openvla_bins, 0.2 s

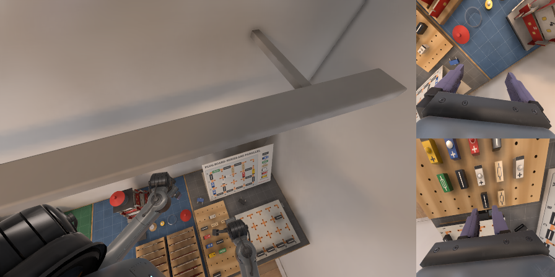R 120 481 806, 0 49 87, -31 -83 47, 30. L -194 278 800, 0 50 87, -84 -46 27, 94. Base. Camera 1020, 0 -49 -87

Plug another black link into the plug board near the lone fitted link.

119 134 134 128 128 128 81 128 128 128 128 128 128 255 128 128 128
